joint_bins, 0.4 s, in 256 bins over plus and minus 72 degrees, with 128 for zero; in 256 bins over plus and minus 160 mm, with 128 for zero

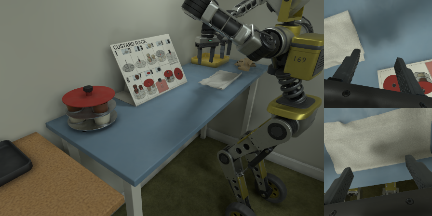R joints 133 17 -122 111 -53 64 60, 361 -44 153, 0 0 -100, 21 -98 0, 90. L joints 136 46 -124 126 -63 75 47, 335 175 162, 0 0 -100, 34 94 0, 59. Torso joints 350. Base. Camera -343 1077 463, 66 -59 -46, -66 -75 0

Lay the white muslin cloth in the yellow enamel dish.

122 123 121 131 120 116 133 208 128 128 128 128 128 128 128 138 129 128 128 128
